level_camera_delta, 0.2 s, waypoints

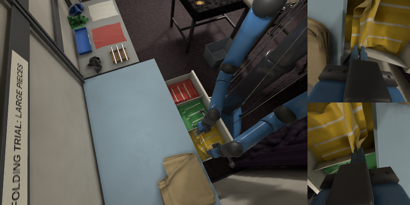R 276 1019 221, -17 96 -23, -93 -23 -29, 3. L 324 1004 88, -25 97 2, 91 23 35, 9. Base. Camera 1826, -4 91 41, 100 4 0

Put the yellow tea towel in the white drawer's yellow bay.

R488512496500500501497 L488513496500500501497 B500500500
